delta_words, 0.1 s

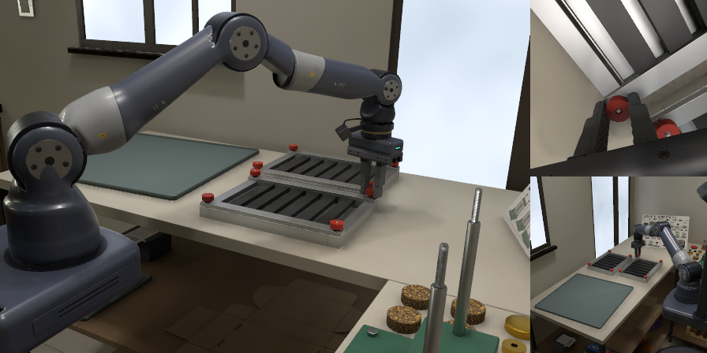R 237 396 1129, 0 100 -1, -68 0 73, 23. Base. Camera 445, 0 31 95, 100 -1 0

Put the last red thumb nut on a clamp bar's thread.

R right 0 tipaway 0 open 10 B500500500
